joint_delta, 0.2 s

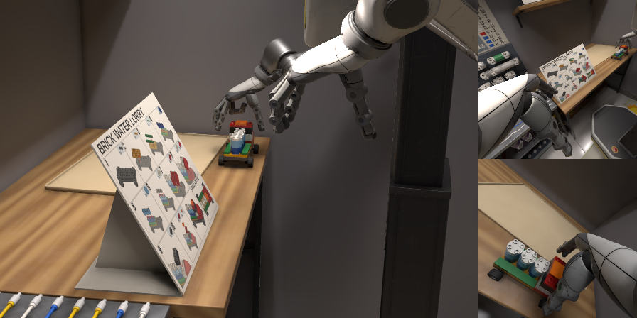R joints -23 59 -25 124 11 -42 44, 390 -394 87, 0 0 -100, 99 15 0, 104, tips 9 -10 133, 26 113 135, 6 112 136, -11 43 71. L joints -56 20 83 136 117 -103 -27, 30 500 345, -7 -33 -94, -98 19 0, 104, tips 9 10 133, 25 -112 135, 6 -113 135, -11 -113 131. Torso joints 874. Base. Camera -87 1430 578, 24 -92 -30, -97 -26 2

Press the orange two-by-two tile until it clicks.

Rt500500500i500499501m500500500r500500500 Li500500500 B500500500
